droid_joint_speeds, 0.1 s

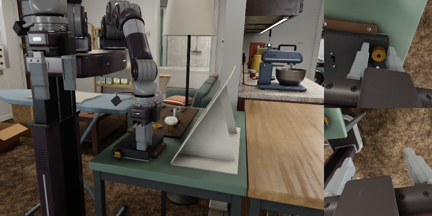R joints 66 12 21 117 1 31 -67, 190 -477 248, 1 1 -100, 0 -100 -1, 94. L joints -59 73 15 46 0 45 50, 333 -270 49, 0 -1 -100, -15 -99 1, 33. Torso joints 872. Base. Camera 532 -983 352, -19 95 -25, 98 20 1

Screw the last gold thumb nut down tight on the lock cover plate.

[0.00, 0.00, 0.00, 0.01, 0.00, 0.00, 0.01, 0.00, 0.01, -0.04, 0.04, 0.05, 0.01, -0.05, 2.05, 0.65, 0.000, 0.000, 0.000, 0.00]
